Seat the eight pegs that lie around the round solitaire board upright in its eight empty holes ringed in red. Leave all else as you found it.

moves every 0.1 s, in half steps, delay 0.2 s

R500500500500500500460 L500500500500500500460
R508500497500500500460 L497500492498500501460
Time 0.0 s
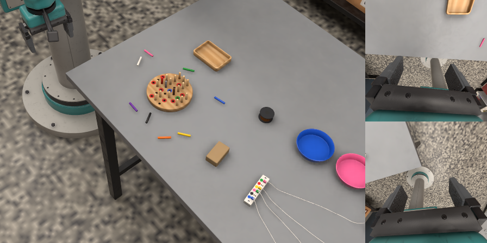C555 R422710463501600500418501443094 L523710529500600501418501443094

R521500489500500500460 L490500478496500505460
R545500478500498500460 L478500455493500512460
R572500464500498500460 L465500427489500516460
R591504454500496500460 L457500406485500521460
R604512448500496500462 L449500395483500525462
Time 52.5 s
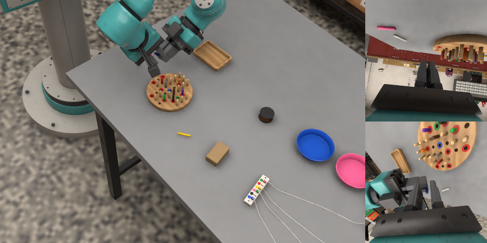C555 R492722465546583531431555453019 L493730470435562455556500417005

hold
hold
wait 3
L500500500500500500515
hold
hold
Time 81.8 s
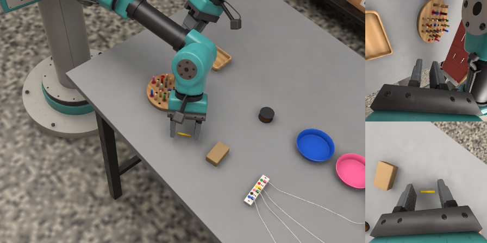C555 R512740413497591458400500508050 L512715479453582467433442453020

hold
R498510501498502501500
R499518503
R499518503500502500500
R500512500
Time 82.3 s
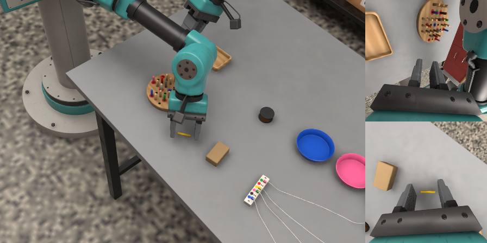C555 R512742413496590457400500509050 L512715479452582468433442454020

R500506500
hold
hold
R500504500500500500460
R500504500500500500460
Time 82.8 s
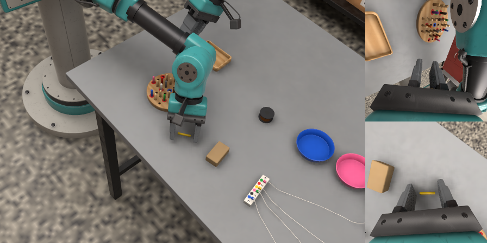C555 R512743413496590457400500509050 L512715479452582468433442454020

R500504500500500500460
R498502501500500500460
hold
hold
hold
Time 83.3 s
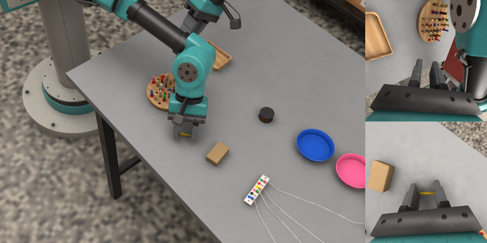C555 R512743414497590457400501509034 L512715479452582468433442453020

hold
R498494504501492502500
R495484510503482501500
R492482517502472499500
R488490522502464499500
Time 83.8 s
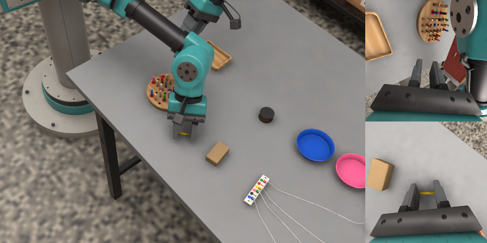C555 R511742415499591458400500503034 L512715479452582468433442454020

R486498526502460499500
R485504529502458499500
R485510529500458500500
R490510521500470500500
R496508509500486500516
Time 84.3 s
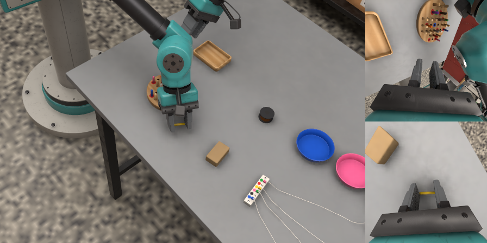C555 R508742422514591460406500466034 L512715479452582468433442454020

R499506503
hold
R500500500500500500500
hold
hold
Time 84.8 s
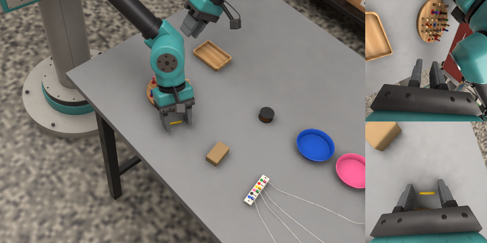C555 R507743423517591461408500460050 L512715479452582468433442453020

R500494500503508498470 L489500490
R498492501509522492500 L478502483
R495494503516540488500 L471506481
R492498503524558485500 L474508481
R492500503528572484500 L482506487
R490500504529580486500
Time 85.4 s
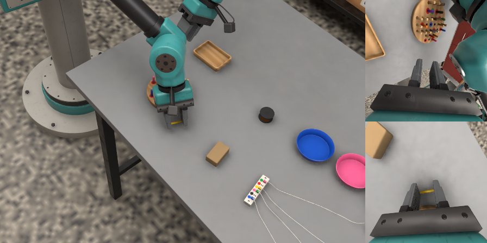C555 R506742423514593467401511489023 L506716476452582468433443453020

R490500506529584489500
R490500504527584490500
R490502504526584493500
R490500504524584497500
R492500505522580500500
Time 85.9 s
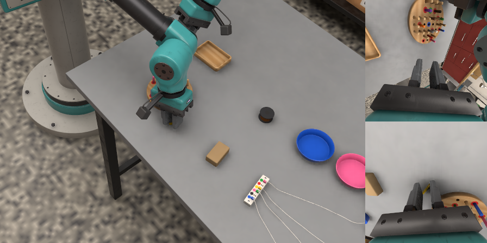C555 R504742424507598483420516558020 L505716475452582468433442453020

R492500503518570503500
R494500502512550504500
R497500502507528503500
R498500501504516502500
R497500499503510501500
